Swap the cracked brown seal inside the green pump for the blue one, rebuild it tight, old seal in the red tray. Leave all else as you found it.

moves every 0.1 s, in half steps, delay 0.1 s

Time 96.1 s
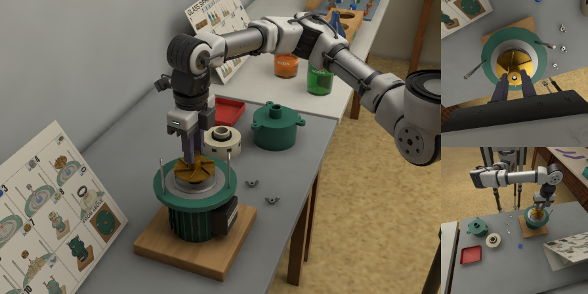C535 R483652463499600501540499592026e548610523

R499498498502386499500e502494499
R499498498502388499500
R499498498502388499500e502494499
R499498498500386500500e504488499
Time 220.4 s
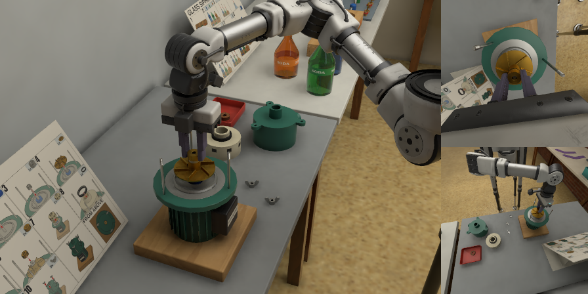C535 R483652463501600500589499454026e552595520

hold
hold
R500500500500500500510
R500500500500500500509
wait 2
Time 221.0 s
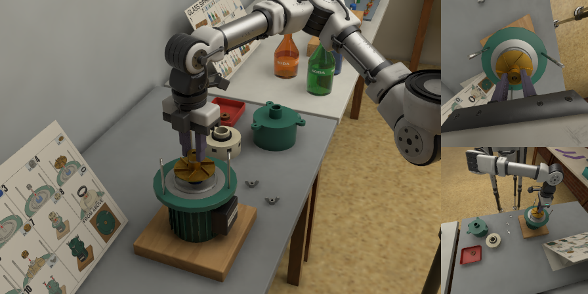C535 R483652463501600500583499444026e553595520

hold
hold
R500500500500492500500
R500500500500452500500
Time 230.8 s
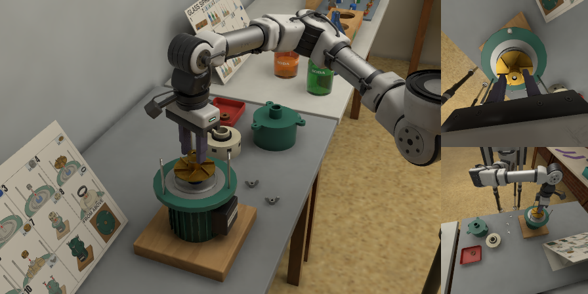C535 R483652463499600500428499570035e549609523

hold
hold
R500500500
R500500500500508500500
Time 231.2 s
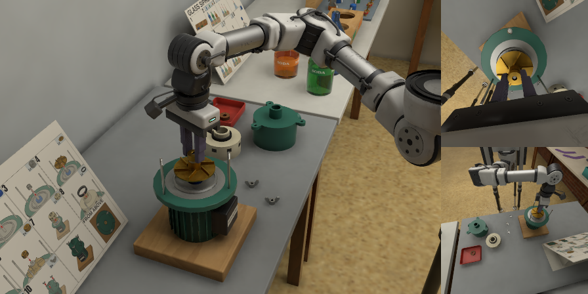C535 R483652463499600500429499570026e549608523

R500500500500542500500
R500500500500580500500
R500500500500598500500
R500500500500602500500
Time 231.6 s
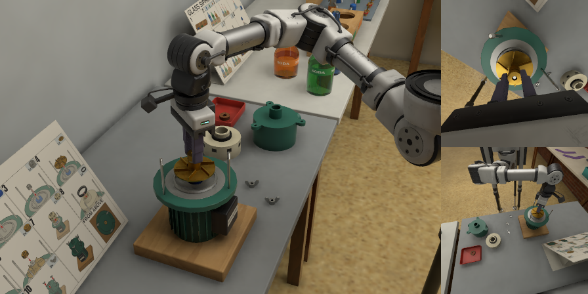C535 R483652463499600501461499592026e550606523

R500500500500602500500
R500500500500602500500e503488498
R500500500500602500500e498502501
R500500500500602500500
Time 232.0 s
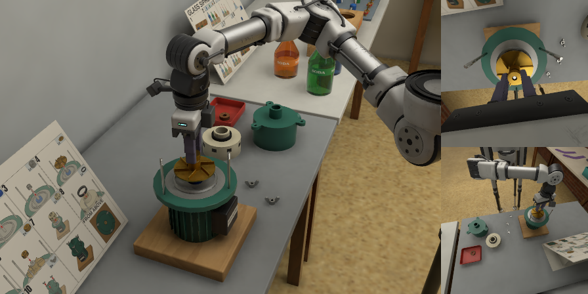C535 R483652463500600501535499594026e551600521

R500500500500602503500e501502502
R500500500501602502500e500506503
R500500500500600500500e502496499
R500500500500594500500e498504501
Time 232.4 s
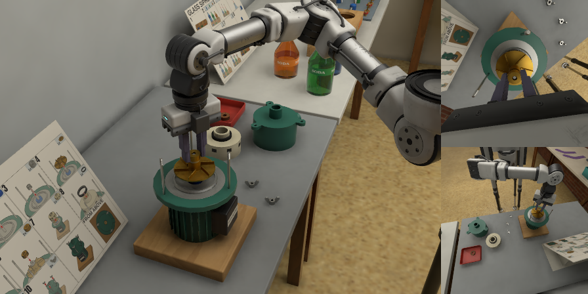C535 R483652463500600501589499545026e551601521

R500500500500562500500
R500500500500524500500
hold
R500500500500504500500
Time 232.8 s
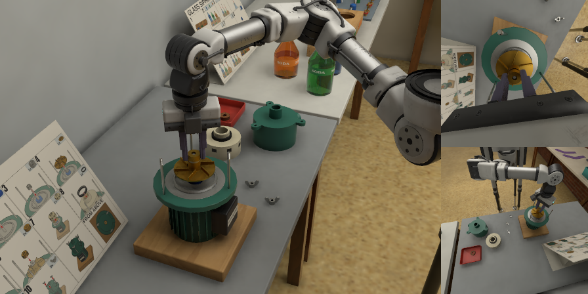C535 R483652463501600501599499512025e551601522

R500500500500504500521
hold
hold
hold
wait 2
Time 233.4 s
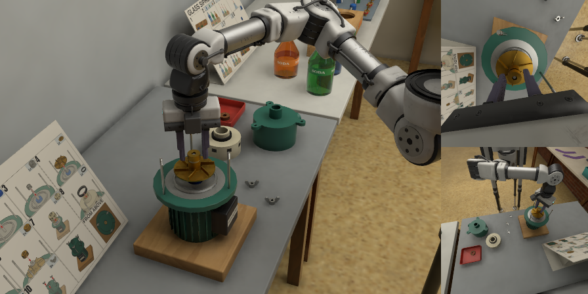C535 R483652463501600501599499511044e551601522

hold
hold
R500482500
R500464503500498500500
R503446518500490500500
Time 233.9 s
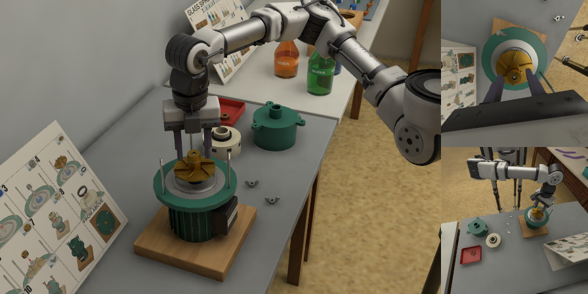C535 R483651463501600501599499510046e551600521

R506442538500480500512e520494510
R512462569500462500500
R515488594502448499500
R517502605502442499500
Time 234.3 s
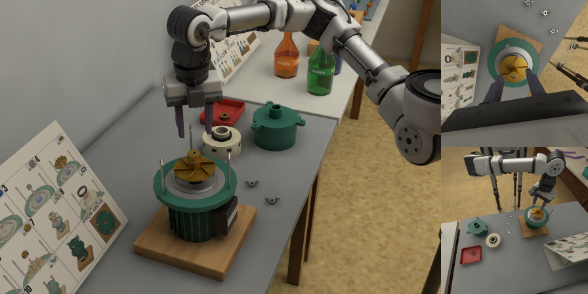C535 R484640471500600500597500526046e555599524

R517504605499442498500
R517502605500440500500e553518530
R518502607502440499500e555504523
R519502606502440499500e553504520
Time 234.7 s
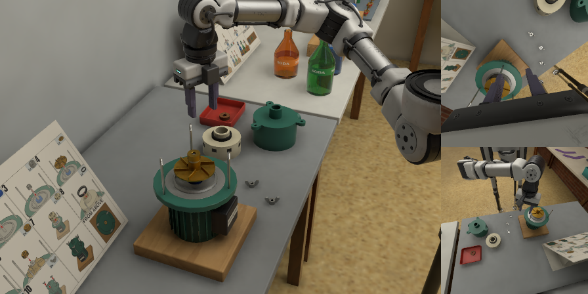C535 R488641493500600500577500564046e566605532

R518502607500440500500e549498515
R517504605500440500500e545500513
R517502605502440499500
R518504604502440499500e532504509
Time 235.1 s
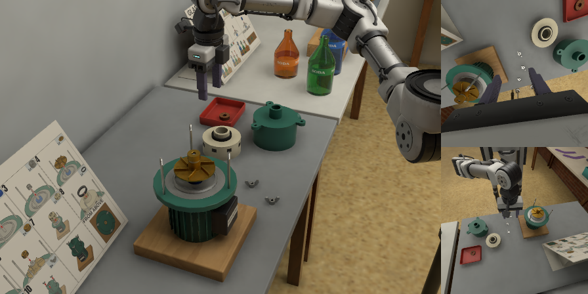C535 R492641516500600500542500591058e577605535

R518506604500438500500e532496506
R516514598500430500500
R515526589500424500500
R511544572500420500500e513528510
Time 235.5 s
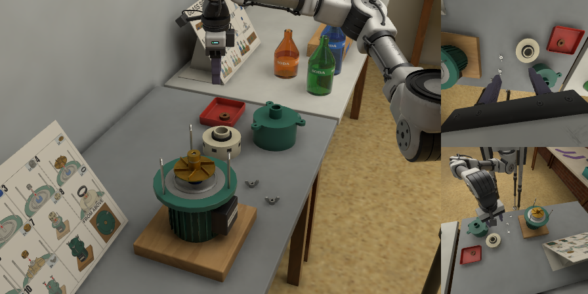C535 R495642538499600500496500600058e583607537

R508554554500416500500e515516506
R506562535502416499500e512522506
R504570522500416500500e512536509
R500580510500416500500e506548511
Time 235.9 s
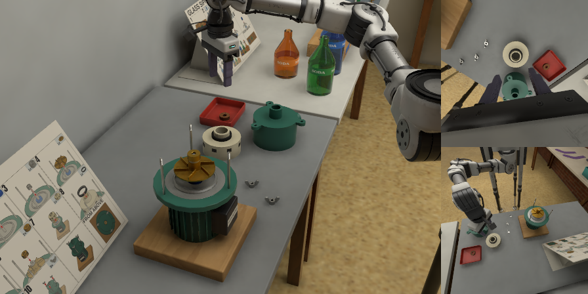C535 R498653550499600500440500580058e586612539

R501582504500418500500
R500582500500418500500
R499582498500418500500
R500582497500426500500
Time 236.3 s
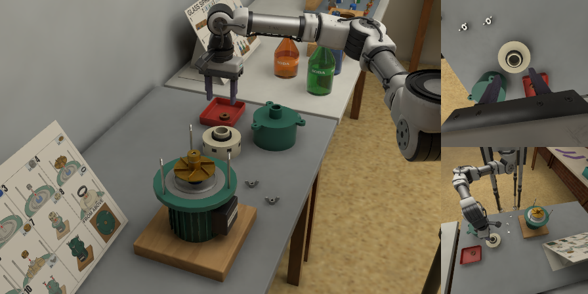C535 R498671552499600500405500531058e587622541

R500578497500438500500
R502562499500464500500
R500544500
R500522500
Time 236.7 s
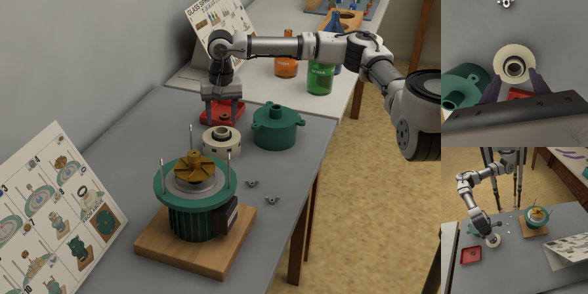C535 R498687552500600499401500488058e588630542

hold
R500500500
hold
R500502500
R500510500
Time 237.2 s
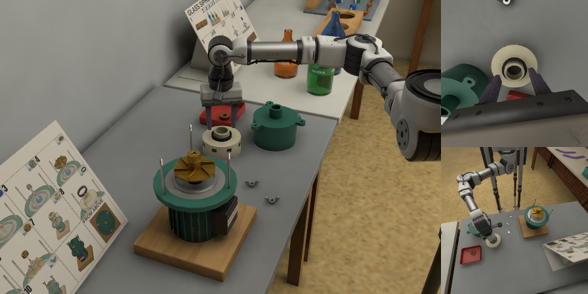C535 R498690552500600500401499488058e588632542

R500522500
R500526500
R500524500
R500512500
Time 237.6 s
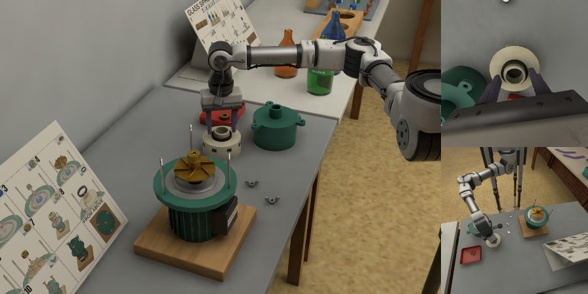C535 R498694552500600499401500488058e588634542

R500504500
hold
R500500500500500500460
R500500500500500500460
R500500500500500500460
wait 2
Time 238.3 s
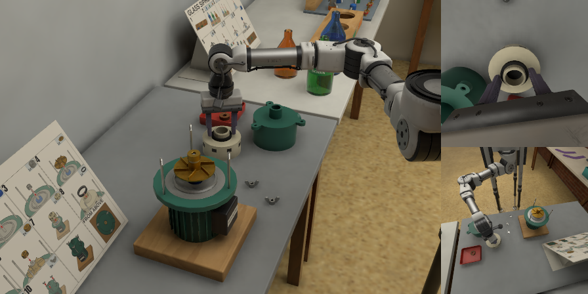C535 R498695552500600500401499488057e588635542

R500500500500500500490
R500500500500500500490
R500500500500500500490
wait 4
R500500500500500500510
R500500500500500500505
hold
hold
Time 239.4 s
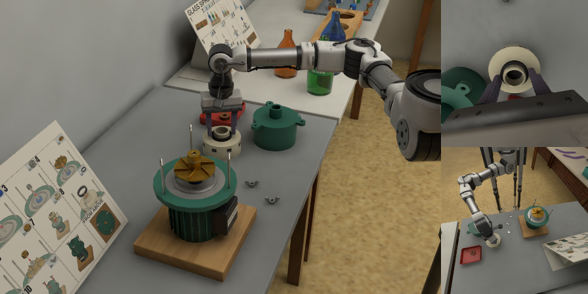C535 R498695552500600500401499488065e588635542

hold
hold
hold
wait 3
R500498500
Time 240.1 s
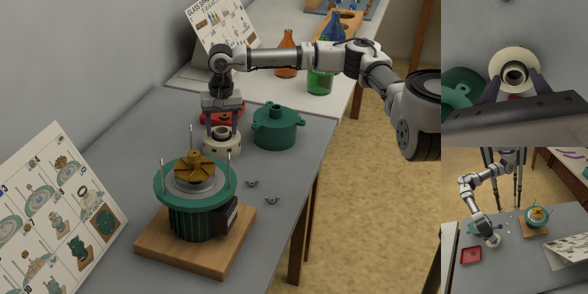C535 R498695552500600500401499488062e588635542

R500496500
R500496500500500500460
R500498500500500500460
R500500500500500500460
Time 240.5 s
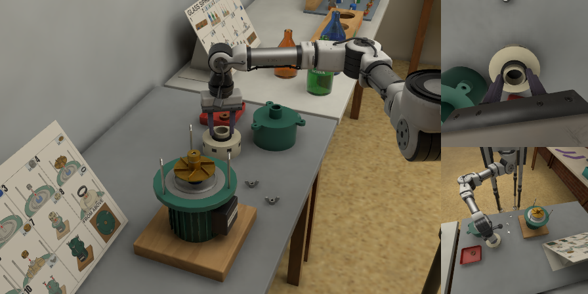C535 R498695552500600500401500488046e588634542

R500500500500500500490
R500500500500500500490
R500500500500500500490
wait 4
R500482500
R500460500
R498432501500502500500
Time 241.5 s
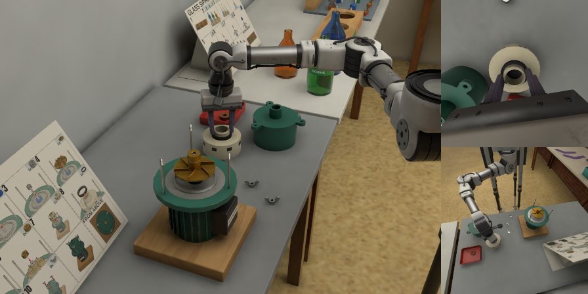C535 R498691552500600500401499488045e588632542

R500412500500506500500
R500400503500508500500
R501394502500510500500
R500392500500510500500
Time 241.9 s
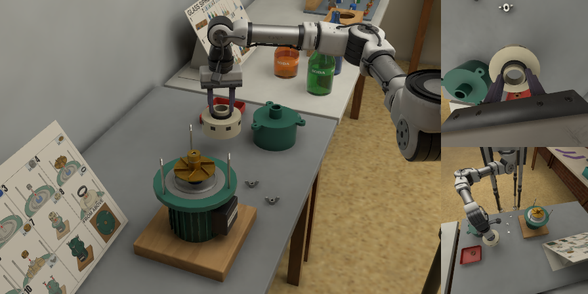C535 R498674552499600499400499492045e587625541

R500392500500508500500
R498394501500508500500
R499394498500510500500
R497394490500510500500
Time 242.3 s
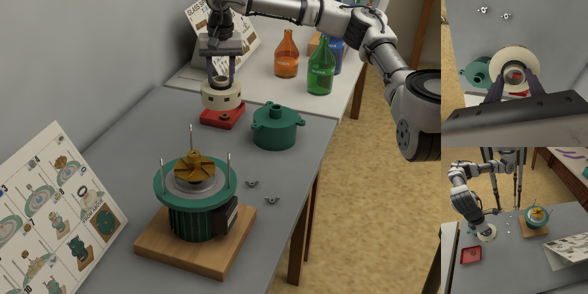C535 R498651552499600499400499499045e586613539

R495398476500510500500
R492412453500510500500
R488428431500510500500
R485452411500508500500
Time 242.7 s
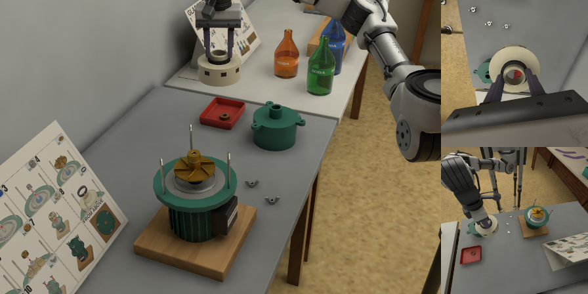C535 R496630544499600499400499506045e582602535

R484472402500508500500
R483488398500506500500
R482496396500506500500
R482500393500506500500
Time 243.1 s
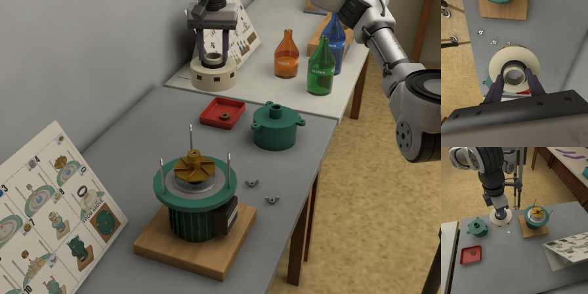C535 R493625523499600500401499511045e579597533

R482498393498504501500
R483498395498504501500
R483498395498506501500
R483498395500506500500
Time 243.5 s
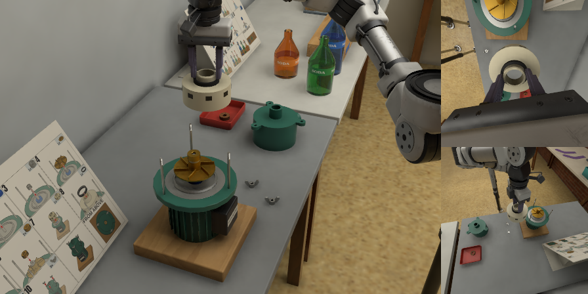C535 R489625500499600500401499515045e573594529

R481498394500504500500
R481498394500504500500
R483500395500506500500
R484504402e440512473
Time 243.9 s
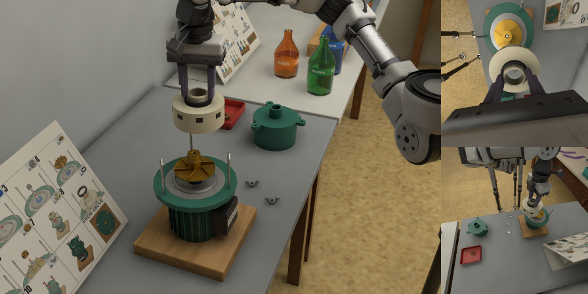C535 R485625478499600500402499519045e563590523

R486510415498504501500e443524478
R490520447
R498526477
R501518494
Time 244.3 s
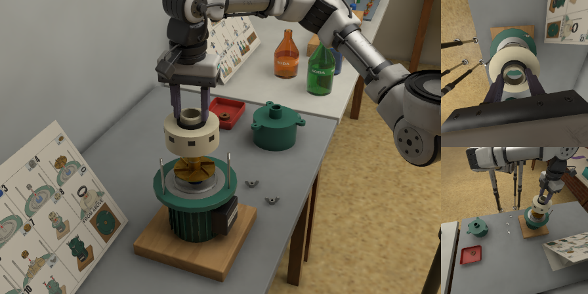C535 R483629463499600500402499522045e552593518

hold
hold
hold
R501512502
R501528502
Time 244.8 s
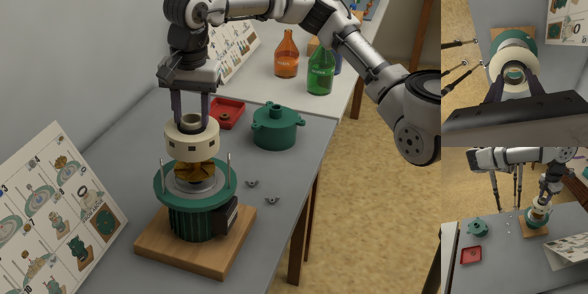C535 R483630463499600500402499522045e552593518

R500542500
R500548497
R502552499
R500552500
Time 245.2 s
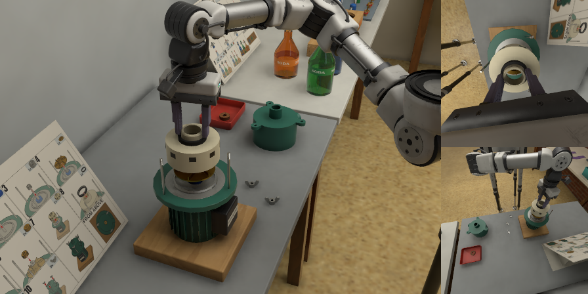C535 R483639463499600500402499522045e552597520

R500542500
R500532500500498500500
R502520499500490500500
R502512499500482500500
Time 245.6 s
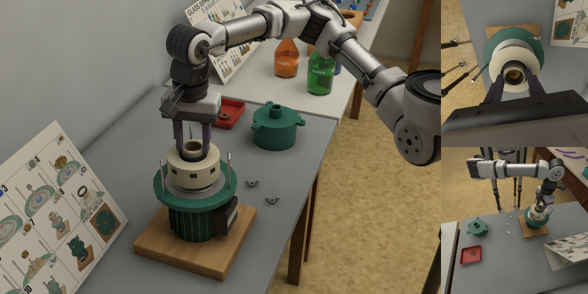C535 R483648463499600500402499521045e551601522

R500508500500478500500
R500508500500476500500
R500508500500476500500
R500508500500476500500
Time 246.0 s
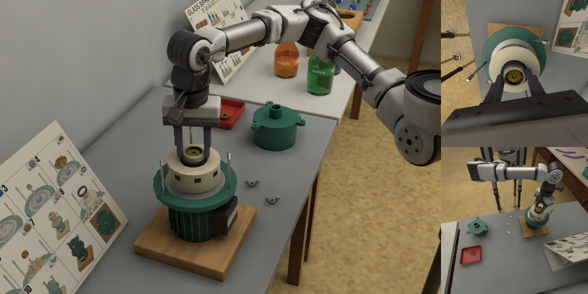C535 R483651463499600500400499506045e551604523

R500508500500478500500
R500508500500480500500
R500506500500486500500
hold
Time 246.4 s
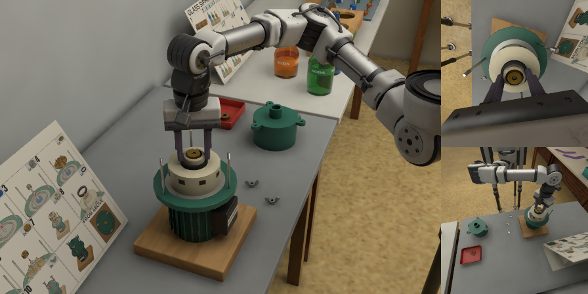C535 R483652463500600499401500490045e550606523

hold
R500502500
R500500500500500503513
hold
hold
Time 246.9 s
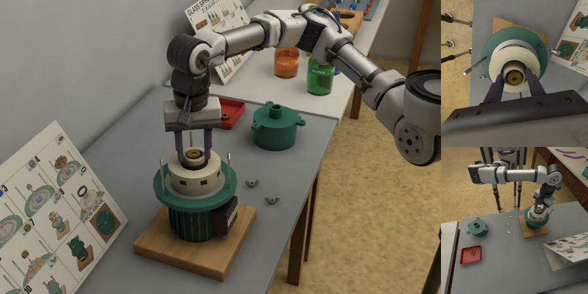C535 R483652463500600499401500487045e550606523

R500500500500500500500
hold
hold
R500482500
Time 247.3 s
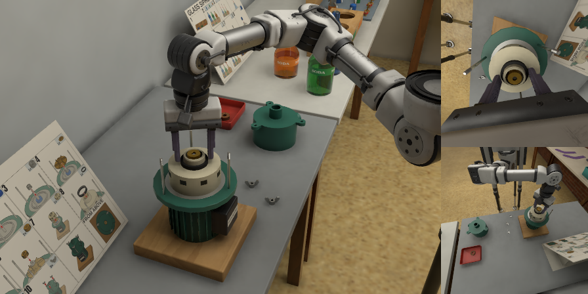C535 R483652463499600499401499487058e550606523

R501462504
R508444517500506500500
R518440537500514500504
R533460563500526500500
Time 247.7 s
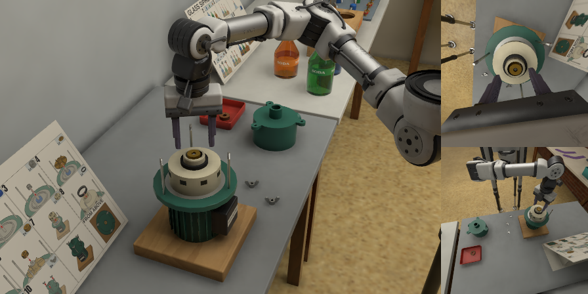C535 R484643465499600499400499490058e551603523

R547488585500534500500
R552502596500538500500
R551502597500540500500
R551500597500540500500
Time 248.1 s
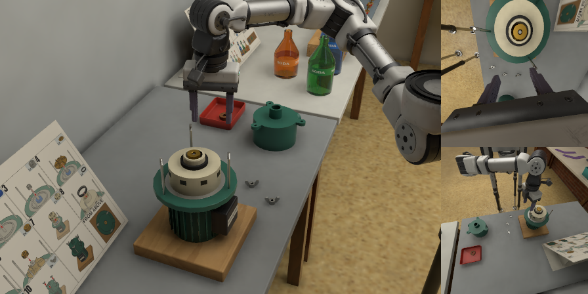C535 R494640483499600499401499515062e567601530

R552502596502538499500
R552502596500538497500
R551502597499540498500
R551502597500540500500
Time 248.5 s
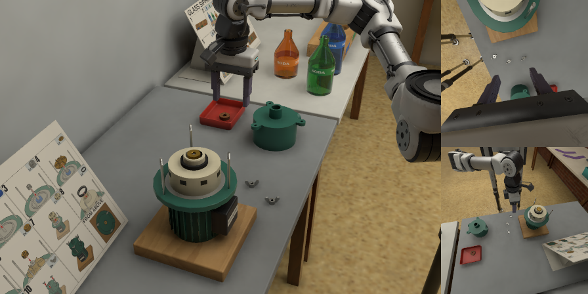C535 R505641504499600500410499543062e585602536

R552500596500538500500
R552500596502538499500
R552502599502538499500
R551502597502540499500
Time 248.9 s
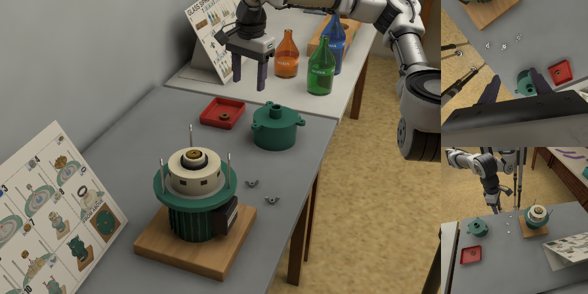C535 R516641524499600500426499567062e602603537

R552502596500540500500
R552502596500538500500
R552504596502540499500
R551510594502546499500
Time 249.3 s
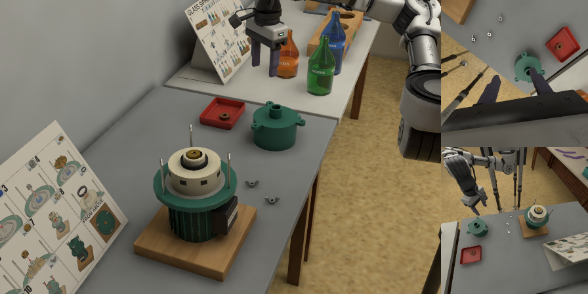C535 R527641545499600500449500586062e614605537

R547520589502556499500
R537536572500568500500
R527554550501578502500
R516566528503582500500
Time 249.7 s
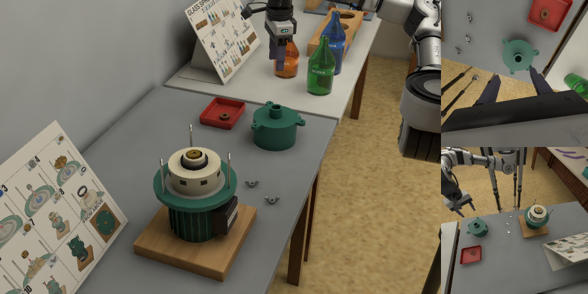C535 R536647562499600500491500600062e621606536

R508572514502584499500
R501574504500584500500
R501576502501584502500
R502576499501576502500
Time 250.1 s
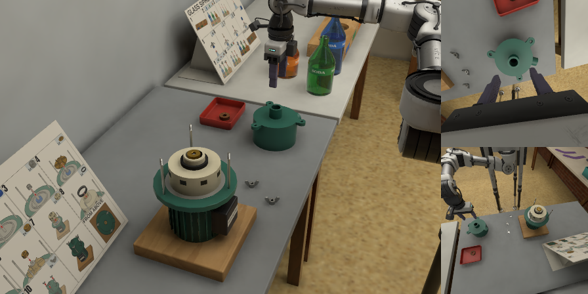C535 R538663565500600501551499586062e623609536

R500572497500564500500
R499560498500538500500
R499544498
R500522500
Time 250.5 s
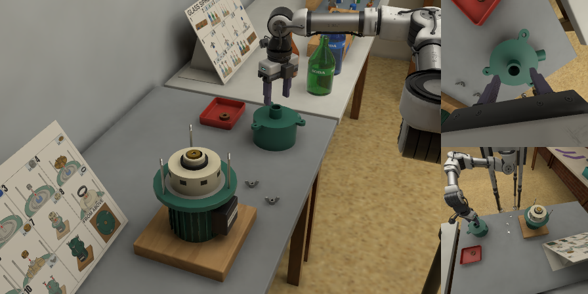C535 R538677565500600501580499560062e624613537

R500506500
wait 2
R500510500
R500522500
R499534498
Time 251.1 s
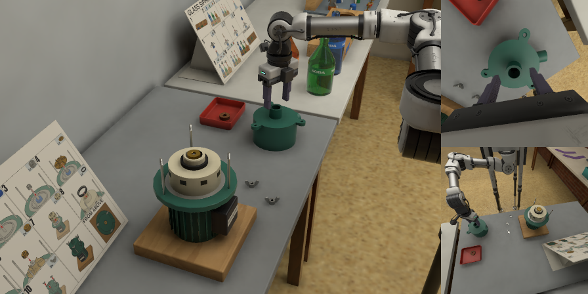C535 R538679565500600501580499561062e624615537

R499538498
R499534498
R499524498
R502514499
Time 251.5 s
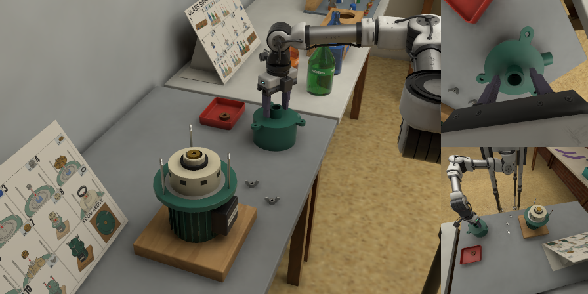C535 R538687565500600501580499561062e623619538

hold
R500500500
R499500498500500500460
R500500500500500500460
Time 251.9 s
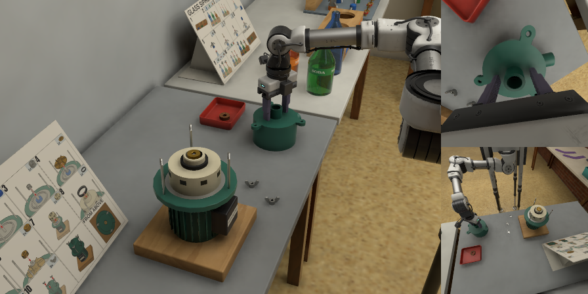C535 R538688565500600501580499561062e623619538

R500500500500500500460
hold
R500500500500500500460
R500500500500500500462
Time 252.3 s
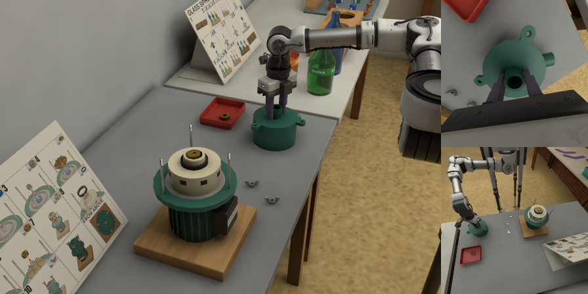C535 R538688565500600501580499560038e623619538

hold
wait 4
R500482500
R500460500
R498426501
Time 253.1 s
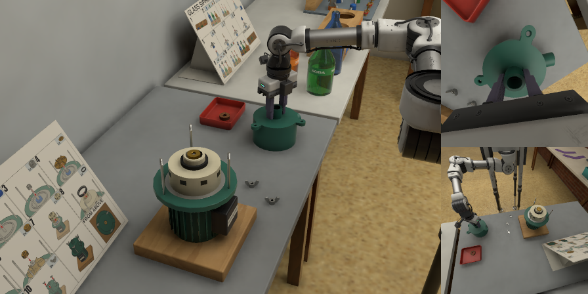C535 R538688565500600500580500560038e624619538

R501396502
R501382502
R500382503
R500384503
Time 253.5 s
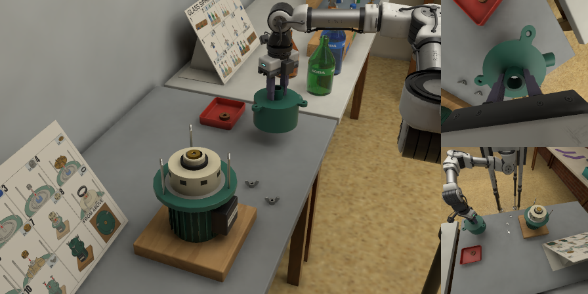C535 R538670565500600500580500561038e623610536

R500384503
R500384500
R500384500e483458488
R498384497e479476496
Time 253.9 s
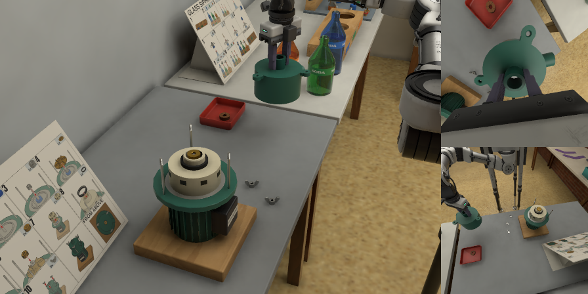C535 R538646565500600500579500561038e622599533

R494388489e474488502
R483402468e470490503
R469420443e466486501
R457446423e466488501
